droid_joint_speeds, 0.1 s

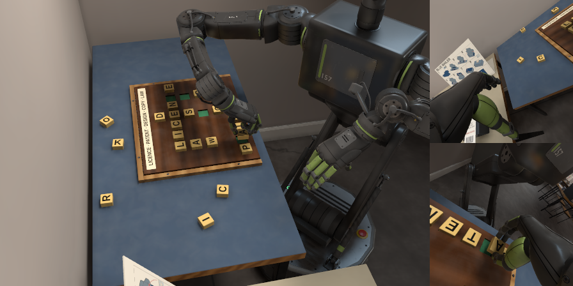R joints 76 62 -85 119 117 -82 -86, 290 -197 64, 0 1 -100, -76 65 0, 29, tips 15 24 124, 24 68 125, 6 68 125, -10 42 56, -22 42 51. L joints 99 58 -79 130 80 -74 46, 403 141 221, 1 0 -100, -87 50 -1, 96, tips 15 12 123, 21 -106 124, 4 -106 125, -13 -107 122, -28 -104 102. Torso joints 362. Base. Camera 1101 395 1016, -53 -46 -71, -66 75 0

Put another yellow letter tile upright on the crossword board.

[-0.08, 0.00, -0.03, 0.00, -0.07, 0.02, -0.13, 0.85, 0.000, 0.000, 0.000, 0.000, 0.000, 0.000, 0.000, 0.000, 0.000, 0.000, 0.000, 0.000, 0.000, 0.000, 0.000, 0.00, 0.00, 0.00, 0.00, 0.00, 0.00, 0.00, 0.00, 0.000, 0.000, 0.000, 0.000, 0.000, 0.000, 0.000, 0.000, 0.000, 0.000, 0.000, 0.000, 0.000, 0.000, 0.000, 0.000, 0.000, 0.000, 0.00]
